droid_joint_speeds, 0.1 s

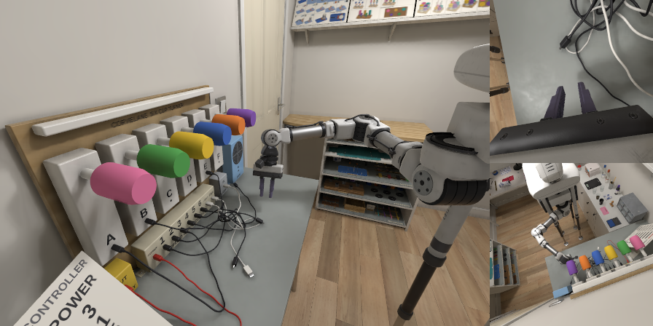R joints 69 95 -93 100 110 -79 -67, 720 -103 900, -3 29 -96, 99 11 0, 26. Torso joints 629. Base. Camera 503 604 1391, 36 -83 -43, -92 -39 -2

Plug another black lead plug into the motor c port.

[-0.14, 0.04, -0.02, 0.17, -0.15, -0.20, -0.75, 0.76, 0.004, 0.000, 0.000, 0.00]
